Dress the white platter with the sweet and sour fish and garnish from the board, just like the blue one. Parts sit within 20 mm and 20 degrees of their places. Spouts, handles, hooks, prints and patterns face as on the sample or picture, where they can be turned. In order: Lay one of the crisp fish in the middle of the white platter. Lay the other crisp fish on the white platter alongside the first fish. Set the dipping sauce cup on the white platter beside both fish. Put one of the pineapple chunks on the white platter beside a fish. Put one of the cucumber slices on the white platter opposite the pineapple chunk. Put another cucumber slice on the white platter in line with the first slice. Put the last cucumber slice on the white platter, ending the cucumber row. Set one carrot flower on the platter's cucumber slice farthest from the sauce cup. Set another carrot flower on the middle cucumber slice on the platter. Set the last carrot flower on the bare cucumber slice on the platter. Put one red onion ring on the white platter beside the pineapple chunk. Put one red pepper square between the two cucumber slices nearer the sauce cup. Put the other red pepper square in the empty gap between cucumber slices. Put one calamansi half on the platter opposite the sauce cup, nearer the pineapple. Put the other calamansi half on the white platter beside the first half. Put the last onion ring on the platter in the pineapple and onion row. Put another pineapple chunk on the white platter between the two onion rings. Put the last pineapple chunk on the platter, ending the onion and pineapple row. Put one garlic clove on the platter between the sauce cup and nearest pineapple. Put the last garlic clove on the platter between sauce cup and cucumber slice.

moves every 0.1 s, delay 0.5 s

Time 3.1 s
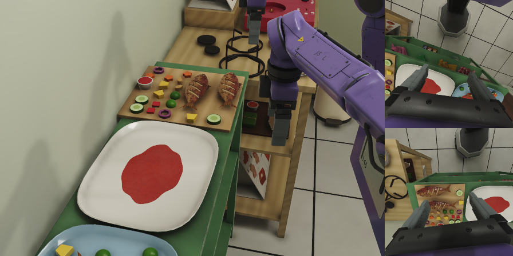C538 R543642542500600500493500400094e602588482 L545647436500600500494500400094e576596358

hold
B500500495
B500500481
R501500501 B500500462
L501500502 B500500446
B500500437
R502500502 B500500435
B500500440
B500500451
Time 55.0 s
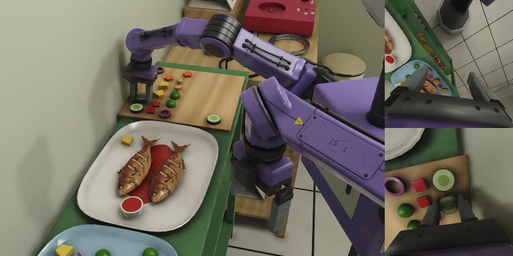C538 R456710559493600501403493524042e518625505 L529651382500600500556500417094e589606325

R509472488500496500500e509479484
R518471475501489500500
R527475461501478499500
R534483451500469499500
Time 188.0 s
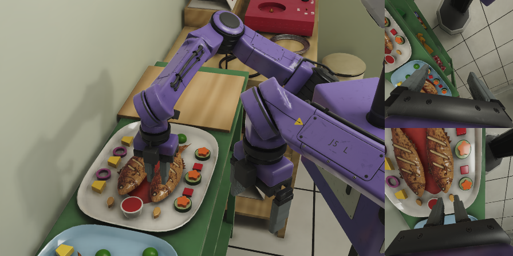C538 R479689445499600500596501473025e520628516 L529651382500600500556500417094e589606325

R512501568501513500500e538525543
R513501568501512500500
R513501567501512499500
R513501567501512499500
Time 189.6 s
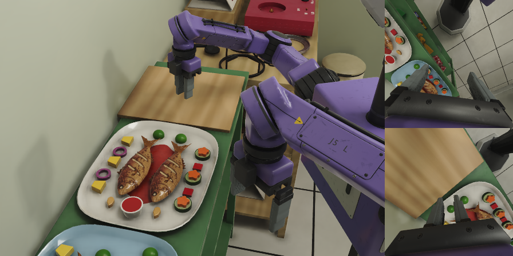C538 R494686532499600499570500429025e565664563 L529651382500600500556500417094e589606325

R500500500500500500540
R500500500500500500540
R500499500500500500529
hold
hold
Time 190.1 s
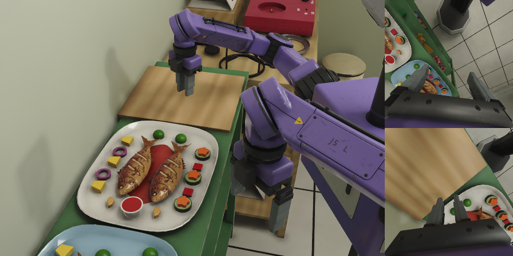C538 R494686534500600500570500429025e566664563 L529651382500600500556500417094e589606325

hold
hold
hold
hold
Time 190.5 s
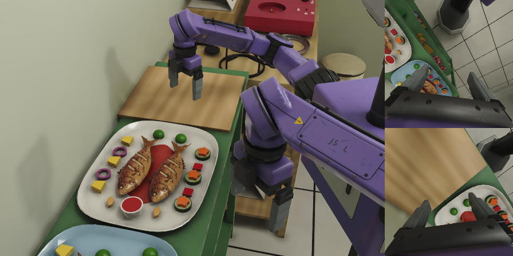C538 R494686534500600500570500429094e565664563 L529651382500600500556500417094e589606325

hold
hold
hold
hold
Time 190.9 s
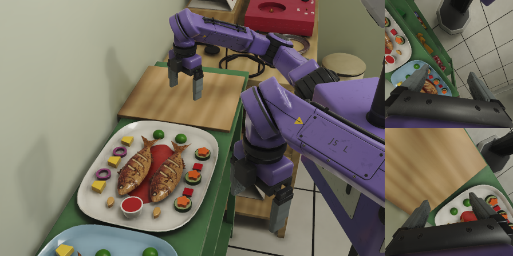C538 R494686534500600500570500429094e565664563 L529651382500600500556500417094e589606325

hold
hold
hold
hold
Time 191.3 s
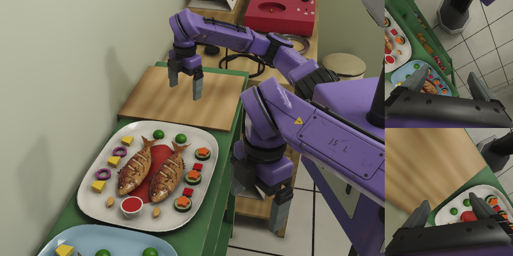C538 R494686534500600500570500429094e565664563 L529651382500600500556500417094e589606325

done
